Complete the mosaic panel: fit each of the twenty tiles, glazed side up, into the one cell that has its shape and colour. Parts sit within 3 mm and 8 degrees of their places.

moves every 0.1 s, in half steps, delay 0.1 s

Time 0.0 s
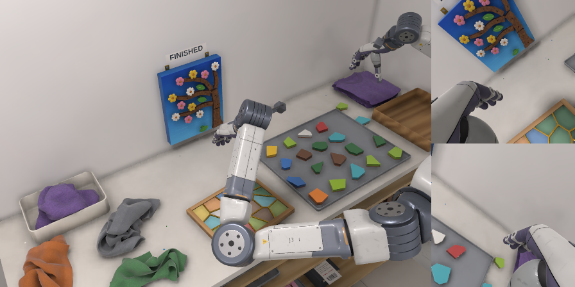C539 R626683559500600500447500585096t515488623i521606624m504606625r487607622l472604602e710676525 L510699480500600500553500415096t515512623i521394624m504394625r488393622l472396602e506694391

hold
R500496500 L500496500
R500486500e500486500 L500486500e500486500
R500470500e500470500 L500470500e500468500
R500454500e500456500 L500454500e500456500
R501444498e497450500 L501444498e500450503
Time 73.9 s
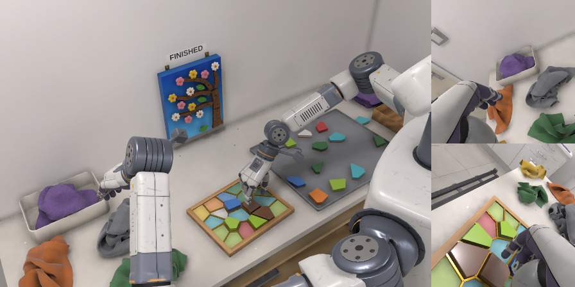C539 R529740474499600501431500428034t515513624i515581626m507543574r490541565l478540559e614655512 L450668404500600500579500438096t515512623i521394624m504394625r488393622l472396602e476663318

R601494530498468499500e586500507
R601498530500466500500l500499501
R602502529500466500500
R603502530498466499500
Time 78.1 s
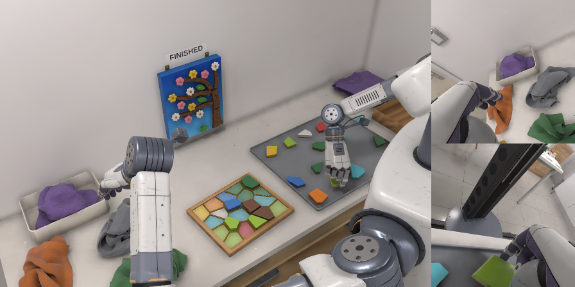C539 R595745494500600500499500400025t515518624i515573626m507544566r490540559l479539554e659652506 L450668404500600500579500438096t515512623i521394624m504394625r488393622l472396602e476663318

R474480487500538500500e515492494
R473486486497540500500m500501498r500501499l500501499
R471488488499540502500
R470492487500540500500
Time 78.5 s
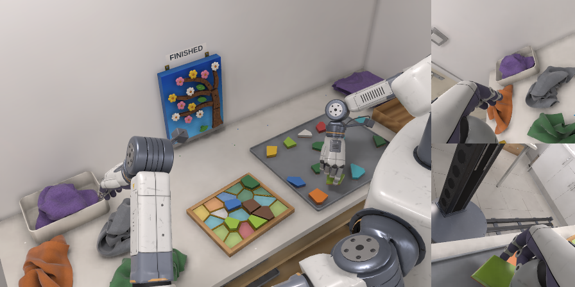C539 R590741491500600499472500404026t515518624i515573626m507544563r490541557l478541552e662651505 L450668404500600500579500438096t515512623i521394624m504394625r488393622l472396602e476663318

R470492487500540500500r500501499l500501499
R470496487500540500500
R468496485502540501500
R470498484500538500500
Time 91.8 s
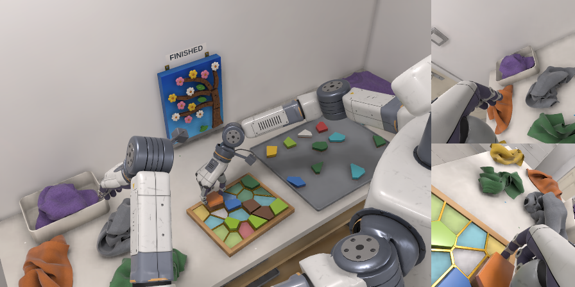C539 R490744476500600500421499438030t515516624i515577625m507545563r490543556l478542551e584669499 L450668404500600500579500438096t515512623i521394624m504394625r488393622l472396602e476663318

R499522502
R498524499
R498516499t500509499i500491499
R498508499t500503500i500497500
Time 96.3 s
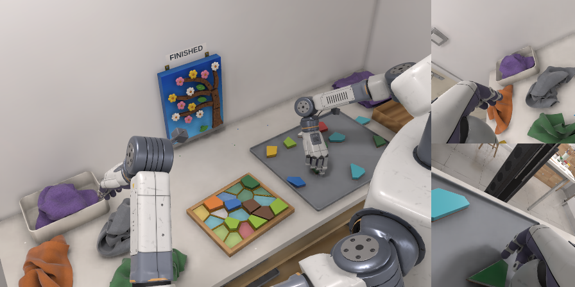C539 R583751515500600500521500402032t515514625i515579625m506544574r490541566l479539560e638664510 L450667404500600500579500438096t515512623i521394624m504394625r488393622l472396602e476663318

Rt500505500i500495500
hold
Rt500505500i500495500
Rt500505500i500495500
Rt500505500i500495500
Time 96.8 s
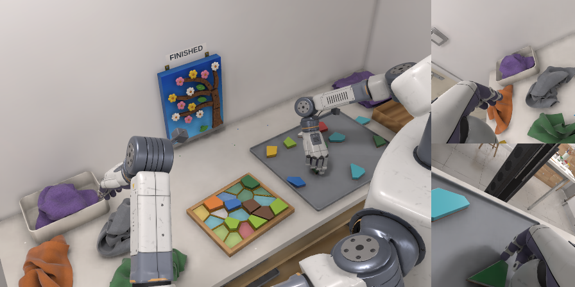C539 R583751515500600500521500402024t515519625i515574625m506544574r490541566l479539560e638664510 L450668404500600500579500438096t515512623i521394624m504394625r488393622l472396602e476663318

Rt500501500i500499500
Rt501505499i501495499m500500499r500500499l500500499
Rt501509498i501490498m500500497r500500497l500500497
Rt501511498i501488498l501500497
R500490500i501489498m500500497r500500497
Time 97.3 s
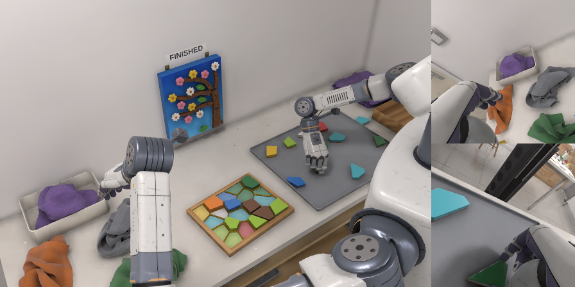C539 R583751515500600500521500402022t515521624i515572625m507544572r490540564l479539557e638664510 L450668404500600500579500438096t515512623i521394624m504394625r488393622l472396602e476663318

R497476498t500512498i501488498m500500497r500500497l501501497
R487458495500510500500m500500497
R476450489500520500500m500500497r500500497
R462456480498530499500m500500497r500500497l500500498
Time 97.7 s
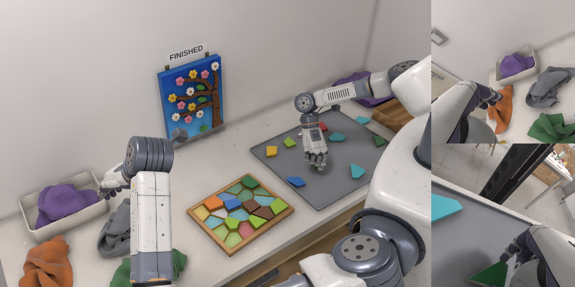C539 R580744514500600500514500401022t515521625i515572625m507544568r490540561l479540554e640662511 L450668404500600500579500438096t515512623i521394624m504394625r488393622l472396602e476663318

R448468475498536499500e499488502
R443482473500540500500m500500497r500501497l500500498e493494502
R439492470500542500500e494500501
R439496470499540502500m500500497l500501499e492504501
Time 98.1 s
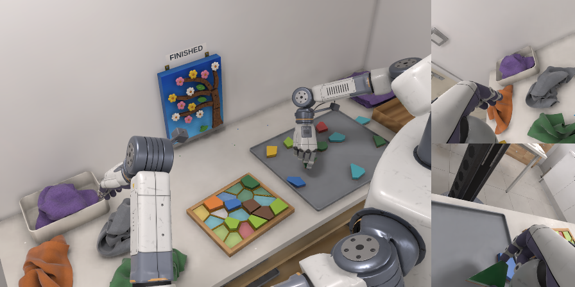C539 R569740509501600500487500401022t515521625i515572625m507544565r491541557l479540552e639661511 L450668404500600500579500438096t515512623i521394624m504394625r488393622l472396602e476663318

R439498470499540502500m500501498r499501499l500501499e492500501
R439500470500540500500e489500501
R439500470502542501500e489502501
R439500470502542501500r500501499l500501499e490506500
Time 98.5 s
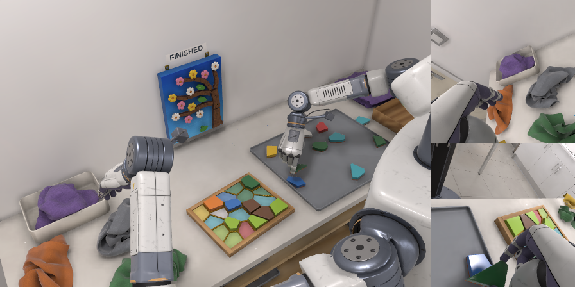C539 R557740503501600500460500408022t515521625i515572625m507545563r490542557l478541551e636661511 L450668404500600500579500438096t515512623i521394624m504394625r488393622l472396602e476663318

R439500470500542500500e487506500
R439500470500540500500e482506501
R438500472500540500500e482504501
R439500470500540503500e476502502
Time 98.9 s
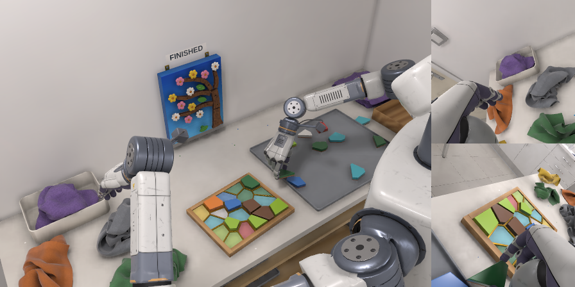C539 R545740497501600500436500424022t515521625i515572625m507545563r490543556l478542550e633662511 L450668404500600500579500438096t515512623i521394624m504394625r488393622l472396602e476663318

R439504470500542503500e473500502
R441508472500542500500e468496503
R444512471500540500500
R458516480500534500500
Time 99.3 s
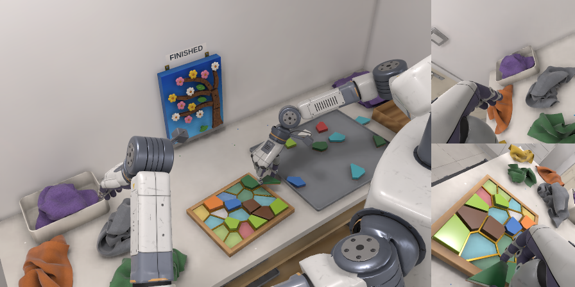C539 R532741491500600500416500445022t515521625i515572625m507545563r490543556l478542550e626662512 L450668404500600500579500438096t515512623i521394624m504394625r488393622l472396602e476663318

R474518487500526500500
R489512494500516500500
hold
hold
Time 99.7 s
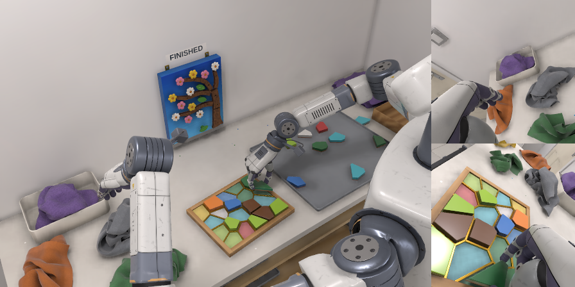C539 R529744489501600500410500456022t515521625i515572625m507545563r490543556l478542550e623662512 L450667404500600500579500438096t515512623i521394624m504394625r488393622l472396602e476663318

R500498500500500503500
hold
hold
hold
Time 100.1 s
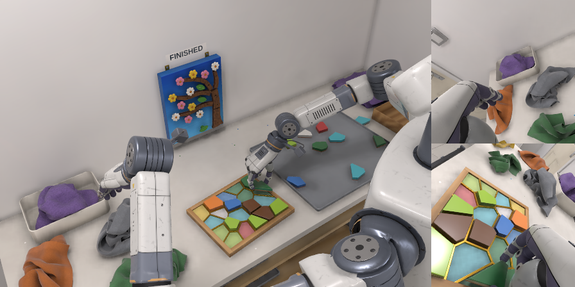C539 R529744489499600500410499456022t515521625i515572625m507545563r490543556l478542550e624662512 L450668404500600500579500438096t515512623i521394624m504394625r488393622l472396602e476663318

hold
hold
R502502501501500498500
hold
R502500501
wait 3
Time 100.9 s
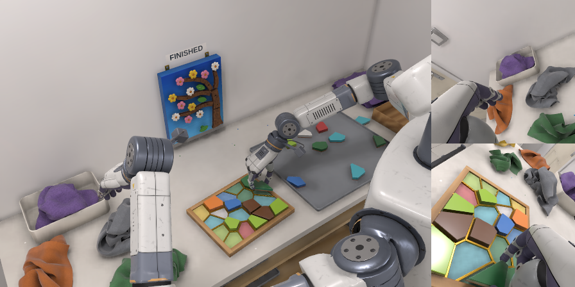C539 R529744489500600500410500456022t515521625i515572625m507545563r490543556l478542550e624662512 L450668404500600500579500438096t515512623i521394624m504394625r488393622l472396602e476663318

R497512500
R497524500498498499500
R498526499
R498518499t500509498i501491498
R500508500t500503500i500497500
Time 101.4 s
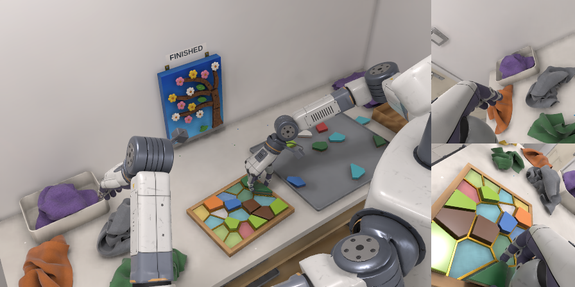C539 R529748489501600500411500455022t515521625i515572625m507545563r490543556l478542550e622665511 L450668404500600500579500438096t515512623i521394624m504394625r488393622l472396602e476663318

Rt500499500i500501500
Rt500497500i500504500
Rt500495500i500505500
Ri500505500m500499505r500500503l500498504
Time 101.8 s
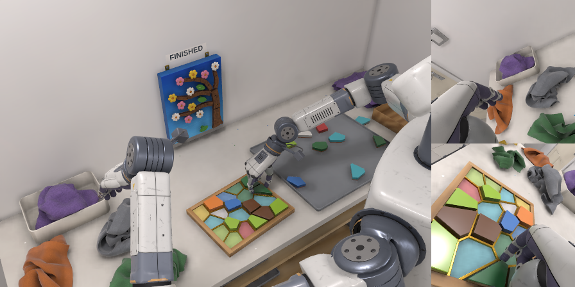C539 R529748489500600500411500455026t515518625i514574625m507545563r490543556l478542550e622665511 L450667404500600500579500438096t515512623i521394624m504394625r488393622l472396602e476663318

Rt500498500i500503500m500498507r500499504l500499503
Rm500498508r500498507l501498506
R500498500i501499500m500500506r500499504l500499503
R500488500r500500504
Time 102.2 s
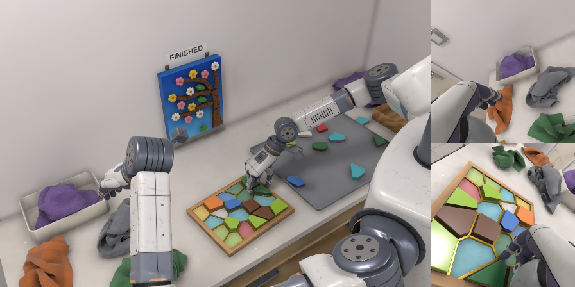C539 R529748489500600500411500455030t515515625i514578626m507543571r490541561l478540555e622665511 L450667404500600500579500438096t515512623i521394624m504394625r488393622l472396602e476663318

R503476502t500501500m500501502r500500502l500500502
R512464517500504500500r500500502
R526460538500506500500t501495500i500506500m500500501r500500502e539474505
R543468562499508502500t501492500i500508500l501500502e553476503
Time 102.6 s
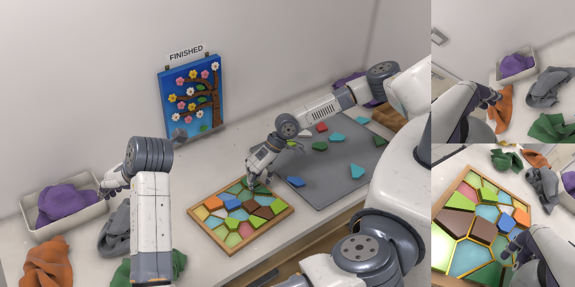C539 R530743491500600500410500457029t515516625i515577626m507544573r490541564l478539558e627661512 L450668404500600500579500438096t515512623i521394624m504394625r488393622l472396602e476663318

R555482579500508500500t500493500r500499501
R561494588500510500500r500499501
R561498591500510500500
R561502591500508500500
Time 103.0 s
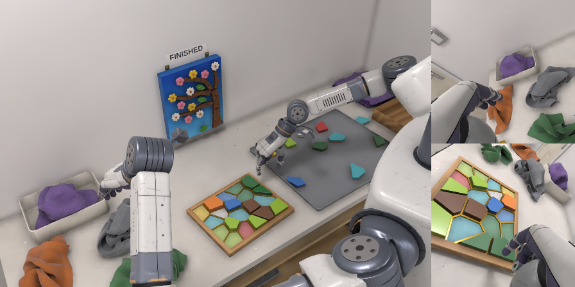C539 R541740507500600500407500462041t515509625i515585626m507544574r490540566l479539559e639659511 L450667404500600500579500438096t515512623i521394624m504394625r488393622l472396602e476663318

R561502588500508500500
R561500588500508500500e536492493
R562500589500508500500e527492495
R559500587500508500500
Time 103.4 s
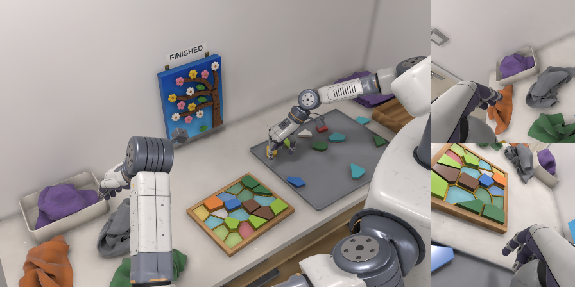C539 R554740525499600500405499468041t515508625i515585626m507544574r490540566l479539559e646659510 L450667404500600500579500438096t515512623i521394624m504394625r488393622l472396602e476663318

R559502587501508498500
R561500588501510498500
R562500589500510500500
R562502589500508500500
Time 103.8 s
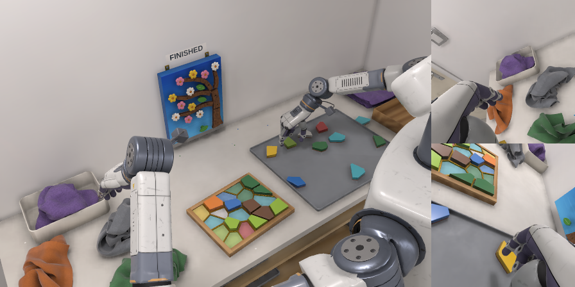C539 R566740543500600500403500474041t515508625i515585626m507544574r490540566l479539559e649660509 L450668404500600500579500438096t515512623i521394624m504394625r488393622l472396602e476663318

R559506587500508500500e486508502
R552512579501508498500e476510504
R544518567501508498500e472516503
R530522543500508500500e480518500
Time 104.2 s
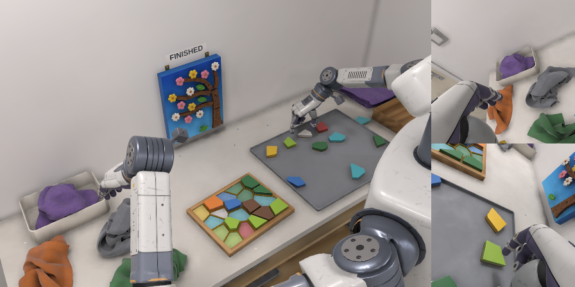C539 R578741560500600500402500479041t515508625i515585626m507544574r490540566l479539559e645662509 L450667404500600500579500438096t515512623i521394624m504394625r488393622l472396602e476663318

R516524522500508500500e484514500
R507516508501506498500
hold
hold
